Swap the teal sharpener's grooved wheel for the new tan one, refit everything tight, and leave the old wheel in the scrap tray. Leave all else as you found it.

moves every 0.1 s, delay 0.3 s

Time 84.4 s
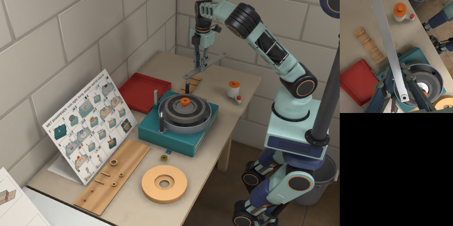C540 R541754634500600500568500427023e563657554

R517511523501507500500e493507520
R517513523501506500500e493508520
R517514522501506499500e493509521
R516515521501506499500e494510521
R515516520501505500500e494511520
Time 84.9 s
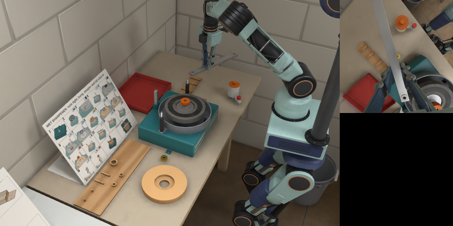C540 R550761647500600500559500419023e559660565

R514517518501505500500
R513518516501505500500
R511518514501504500500
R510518513500503500500
R509518512500503499500
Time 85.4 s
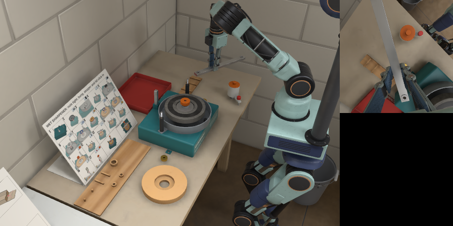C540 R558770658500600500550500414023e556666576

R509519511501503499500
R507520510501503500500
R506520508500503500500
R506519507e495514512
R506520506501502500500
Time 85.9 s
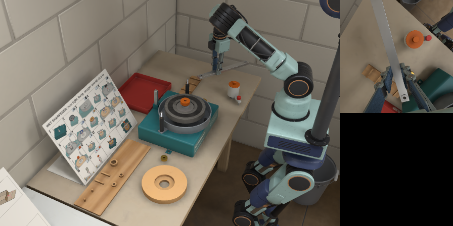C540 R563781664500600500545500411023e554672586

R504520505501502500500
R504521504
R503521504500501499500
R502521503500502500500
R501521503
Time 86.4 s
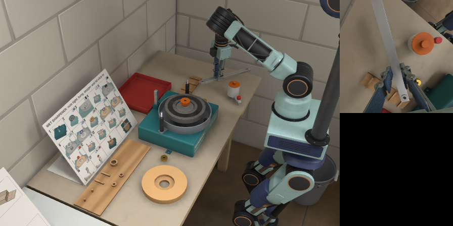C540 R566792667500600500542500409023e552679592

R501521501
R501520501e496514505
R501518500
R501514500
R500511500500501500513
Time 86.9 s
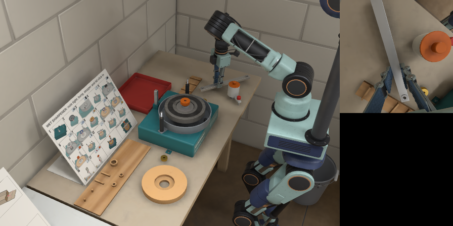C540 R566805669500600500541500409023e551686597

R500506500
hold
hold
hold
hold
